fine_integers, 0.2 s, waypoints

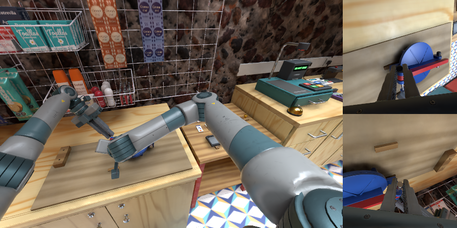R 646 14 81, 72 21 -66, 22 84 50, 15. L 733 0 97, -27 -45 -85, -22 -83 51, 15. Base. Camera 132 -40 585, 73 -38 -57, -47 -88 0
64574,1401,8102,5219,22938,5158,1453,73323,-9,9683,25904,-3856,-2792,1488,0,0,0

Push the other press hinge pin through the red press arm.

64669,1414,8093,5111,22948,5232,21,73468,130,9751,25879,-3881,-2700,0,-5,-7,-7
